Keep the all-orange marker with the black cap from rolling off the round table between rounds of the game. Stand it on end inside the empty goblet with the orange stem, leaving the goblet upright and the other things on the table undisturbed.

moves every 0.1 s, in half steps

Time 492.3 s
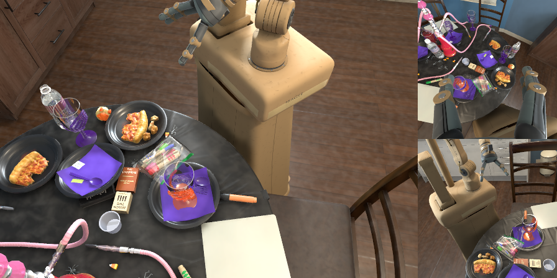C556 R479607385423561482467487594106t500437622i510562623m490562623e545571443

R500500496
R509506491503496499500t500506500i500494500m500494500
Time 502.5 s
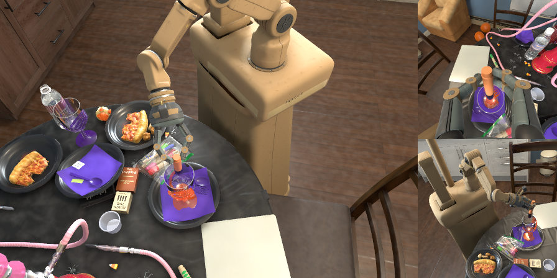C556 R476656342521557421403501474015t500486622i510514623m490515623e501592408

R503540503501500498500t500507497
R503552503t500506498i500494498m500495499
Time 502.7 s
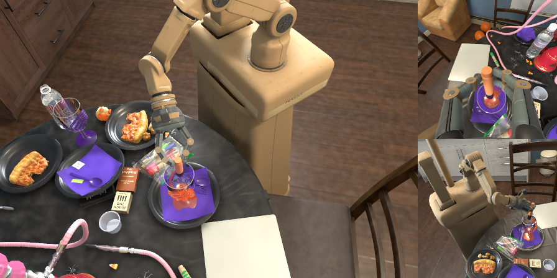C556 R476662342522557421403501474015t500485622i510514623m490515623e499594408

R501558503i500495498
R502560501t500506498m500496499
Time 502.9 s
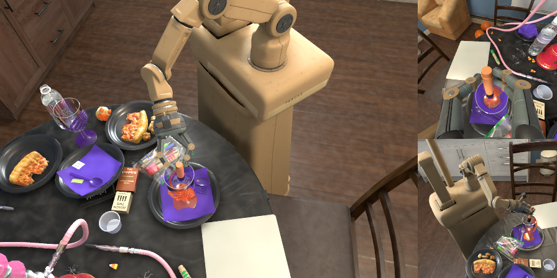C556 R476669343522557421403502474015t500485622i510514623m490515623e497598407

R502560501
R502556501t500507497m500495498
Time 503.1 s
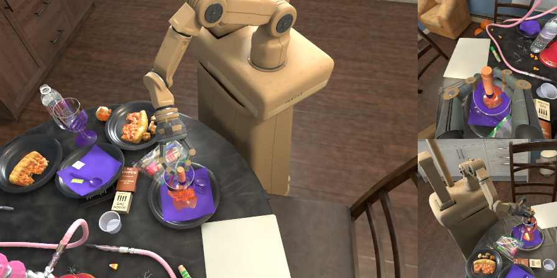C556 R476675343522557421403502474015t500485622i510514623m490515623e495602406

R500546500i500494498m500494498
R501536498t500508497
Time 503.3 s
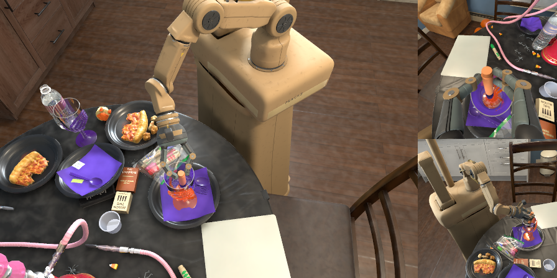C556 R476679343522557421403502474015t500485622i510515623m490515623e494606405

R503528499t500505498i500496499m500496499
R503522499
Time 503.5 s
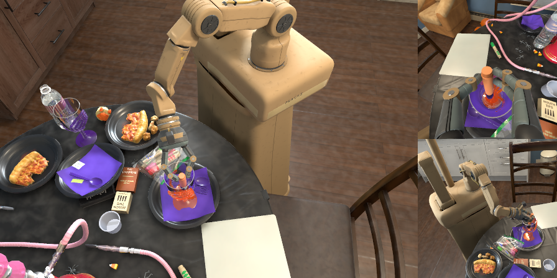C556 R476683343522557421403502474015t500485622i510515623m490515623e493608405

R501514498502502501500
R501508498
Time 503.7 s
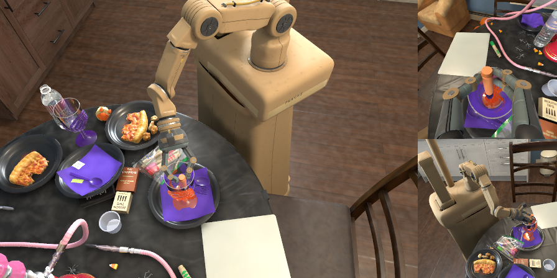C556 R476684343521558421403502475016t500485622i510515623m490516623e492609404

hold
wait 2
R501502498t500502499i500498499m500498499
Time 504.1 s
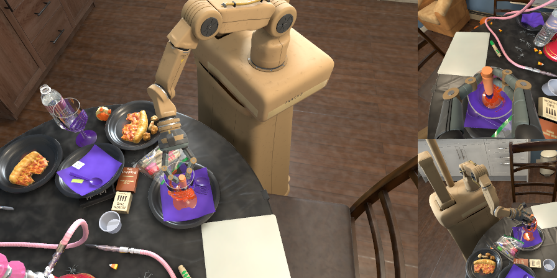C556 R476684343521558421403502475016t500485622i510515623m490516623e492610404

Rt500501500i500499500m500499500
R503502499t500499500i500501500m500501500
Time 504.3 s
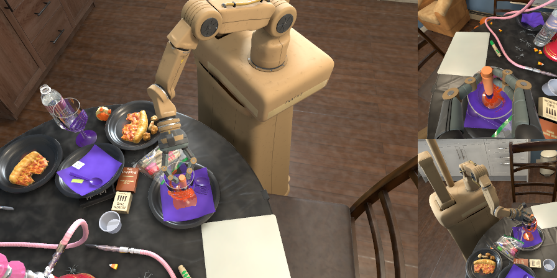C556 R476685343521558421403502475016t500485622i510515623m490516623e492610404

Rt500498500i500502500m500502500
Rt500498500i500503500m500503500
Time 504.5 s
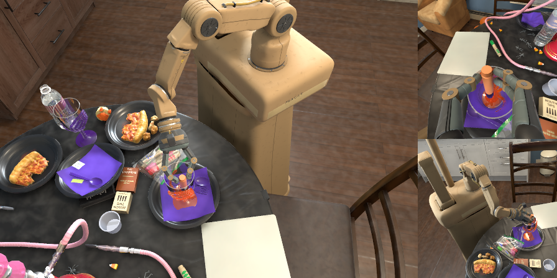C556 R476685343521558421403501475018t500483622i510516623m490517624e492610404

Rt500497500i500503500m500503500
R501500498t500493500i500507500m500507500
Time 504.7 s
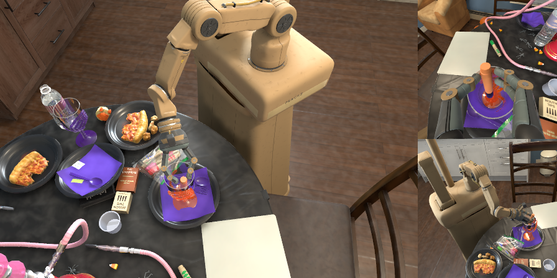C556 R476685343521558421403501475022t500482622i510518623m490519624e492610404

Rt500498500i500502500m500501500
R500494500t500494500i500506500m500505500
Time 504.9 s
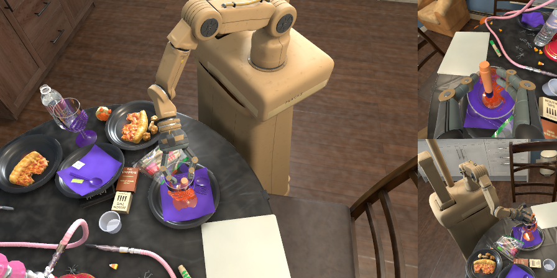C556 R476685343521558421403502475028t500479622i510521623m490521624e492610404

R500484504t500494500i500506500m500505500
R498470514
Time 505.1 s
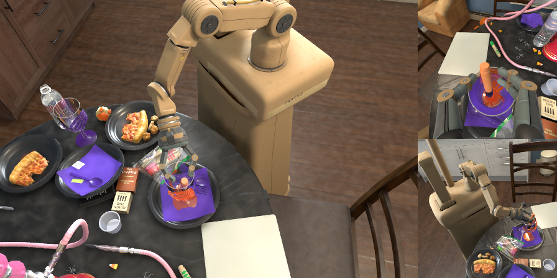C556 R476682344521558421403502475035t500475622i510524623m490524624e493608405

R494456524
R491442535
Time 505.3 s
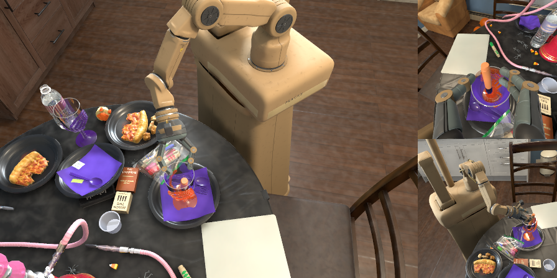C556 R475677347521558421403501475039t500473622i510526623m490526624e493604407

R488432545
R488430551
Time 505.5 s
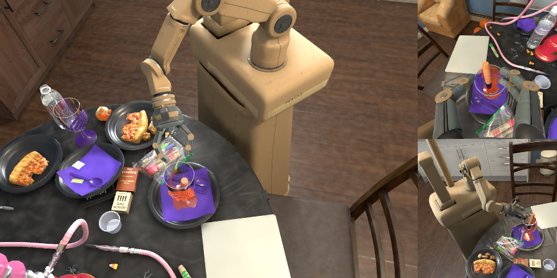C556 R473669353521558421403501475039t500473622i510527623m490526624e494599411

R488436551
R491452540
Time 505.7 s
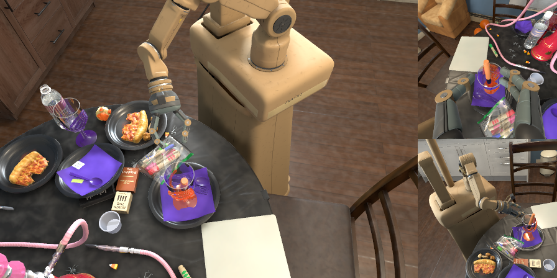C556 R472662359521558421403501475040t500473622i510527623m490526624e496594415

R493470525
R498484510
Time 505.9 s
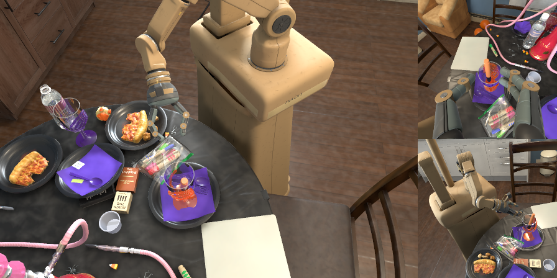C556 R471660361521558421403501475040t500473622i510527623m490526624e497591418

hold
R501500498
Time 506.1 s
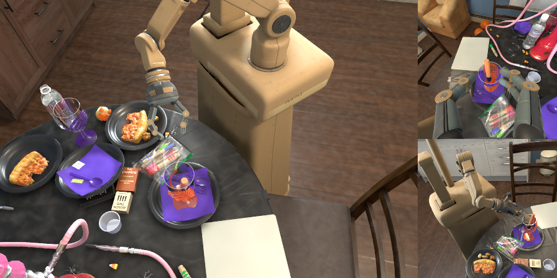C556 R471659361521558421403501475040t500473622i510527623m490526624e497591418

hold
hold
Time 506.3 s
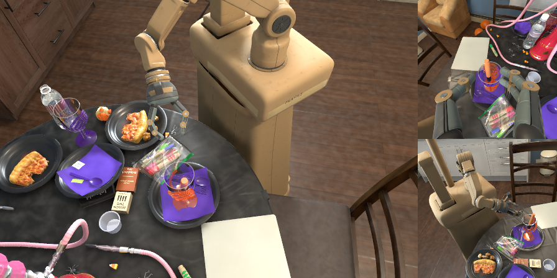C556 R471659361521558421403501475040t500473622i510527623m490526624e497591418

hold
hold
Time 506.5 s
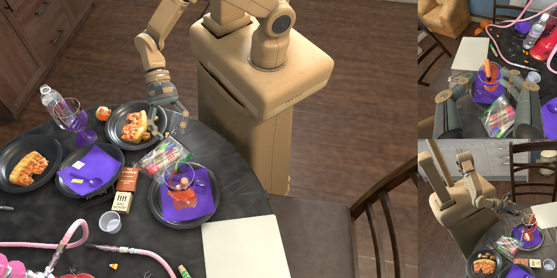C556 R471659361521558421403501475040t500473622i510527623m490526624e497591418

hold
hold
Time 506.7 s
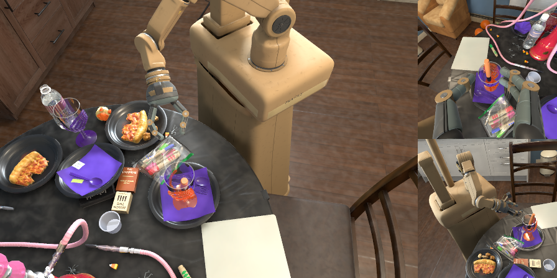C556 R471659361521558421403501475040t500473622i510527623m490526624e497591418

done
